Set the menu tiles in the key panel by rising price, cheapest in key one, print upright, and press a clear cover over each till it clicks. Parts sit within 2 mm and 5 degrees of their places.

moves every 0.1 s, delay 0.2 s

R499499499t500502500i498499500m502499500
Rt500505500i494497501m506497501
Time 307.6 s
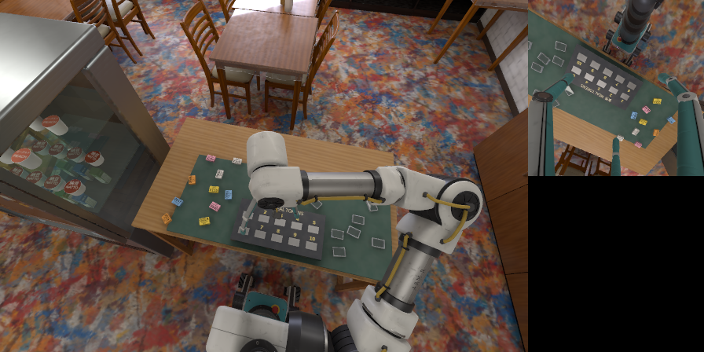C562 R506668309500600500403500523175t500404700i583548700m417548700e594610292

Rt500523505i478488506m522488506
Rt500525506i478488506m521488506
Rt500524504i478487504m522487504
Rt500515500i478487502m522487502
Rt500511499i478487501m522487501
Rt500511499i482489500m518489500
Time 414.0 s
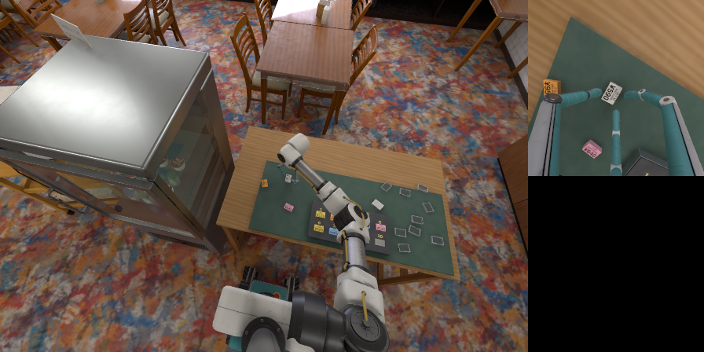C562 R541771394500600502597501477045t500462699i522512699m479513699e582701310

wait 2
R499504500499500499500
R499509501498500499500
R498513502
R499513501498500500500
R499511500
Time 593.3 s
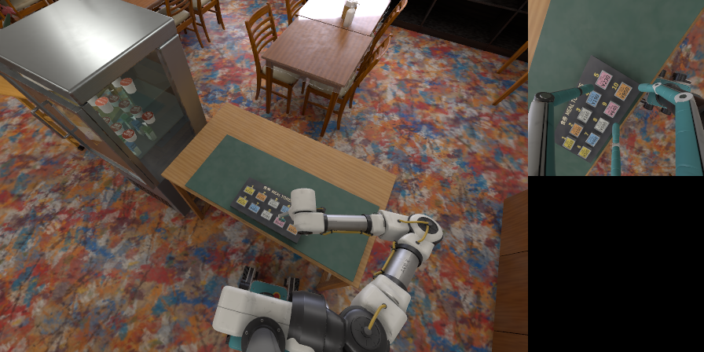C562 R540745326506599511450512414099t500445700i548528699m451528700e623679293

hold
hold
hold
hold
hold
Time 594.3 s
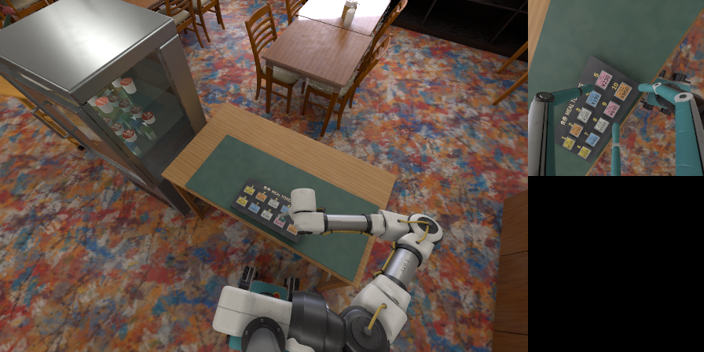C562 R540745326506599510450512414099t500445700i548528699m451528700e623679293

done
